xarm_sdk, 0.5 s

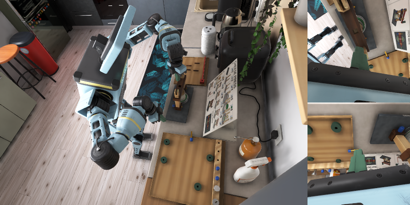R 397 -244 1062, 41 5 -91, -12 99 0, 0. L 474 -18 1159, 0 -1 -100, 70 -71 1, 0. Base. Camera 570 -783 2028, -21 55 -81, 98 12 -17
right.set_servo_cartesian([397.0, -244.5, 1062.3, -179.8, 24.7, -173.0])
right.set_gripper_position(0)
left.set_servo_cartesian([474.2, -17.9, 1159.2, 179.6, 0.6, 44.4])
left.set_gripper_position(0)
base.move(0.0, 0.0, 0.0)

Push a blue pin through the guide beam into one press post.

right.set_servo_cartesian([409.4, -251.7, 1060.7, -179.9, 24.7, -194.1])
right.set_gripper_position(263)
left.set_servo_cartesian([472.0, -29.6, 1162.8, 179.6, 0.6, 29.7])
